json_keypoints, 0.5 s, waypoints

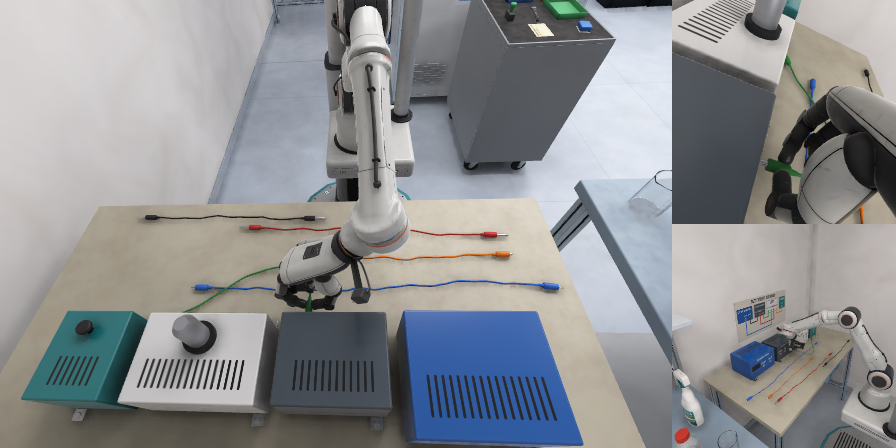R 696 -114 895, 19 -5 -98, -15 -99 2, 0, tips 25 50 154, 28 78 156, 9 64 89, -14 61 80, -31 59 73. Base. Camera 955 -2 1564, -58 -7 -81, -3 100 -6
{"arm": {"points": [672.9, -108.2, 1012.4, 697.0, -104.5, 894.4, 694.0, -124.3, 894.9], "thumb": [24.7, 49.7, 154.3], "index": [27.7, 77.9, 156.4], "middle": [9.4, 63.7, 89.5], "ring": [-14.1, 61.1, 79.5], "little": [-31.3, 59.1, 72.6]}, "base": [0.0, 0.0, 0.000]}

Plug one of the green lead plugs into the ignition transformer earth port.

{"arm": {"points": [678.1, -107.8, 1011.6, 703.9, -104.7, 894.0, 700.9, -124.4, 894.5], "thumb": [28.7, 68.8, 145.2], "index": [29.4, 61.0, 146.6], "middle": [9.4, 64.1, 89.9], "ring": [-14.4, 60.8, 79.5], "little": [-30.8, 59.0, 72.7]}, "base": [0.0, 0.9, 0.001]}
